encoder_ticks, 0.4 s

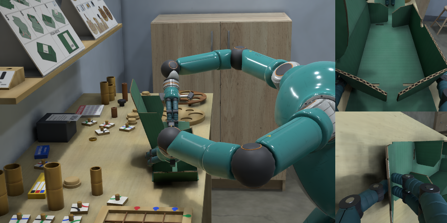R joints 91 90 -57 98 133 -70 -71, 509 -229 37, -7 66 -75, -7 74 66, 0, tips 0 -9 146, 12 7 147, -12 7 147. L joints 88 82 -57 116 -52 42 -143, 483 84 34, 4 -82 -57, -100 -4 -1, 126, tips 0 77 144, 12 -80 143, -12 -73 145. Torso joints 309. Base. Camera 367 1558 635, 8 -95 -29, -100 -8 -3
3080,3067,1399,3168,3564,1246,1242,0,0,-9,146,12,7,147,-12,7,147,3044,2987,1395,3368,1456,2525,421,126,0,77,144,12,-80,143,-12,-73,145,309,0,0,2048

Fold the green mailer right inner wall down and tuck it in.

3099,3064,1398,3178,3538,1236,1274,1,0,15,131,12,-11,136,-12,-11,136,3044,2986,1394,3368,1455,2525,420,122,0,73,146,12,-79,144,-12,-68,147,309,0,0,2048
